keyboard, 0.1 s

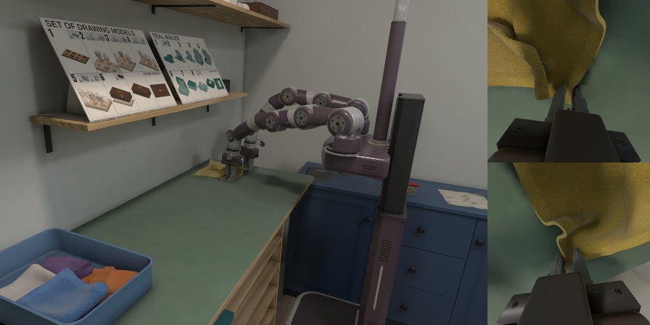R 50 588 1805, -4 100 4, -75 -6 66, 20. L -41 588 1643, -7 100 6, 94 8 -34, 19. Base. Camera 1463, 1 29 96, 100 -5 0

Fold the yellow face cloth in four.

R> x8 L> x8
